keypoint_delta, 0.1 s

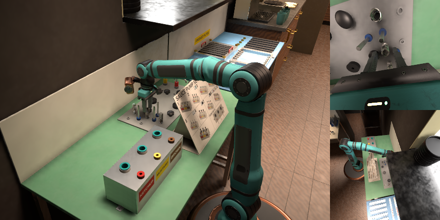R -72 791 1239, 0 100 0, -49 0 -87, 42. Base. Camera 1666, 2 54 84, 100 -3 0

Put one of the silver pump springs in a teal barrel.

R500503499 B500500500
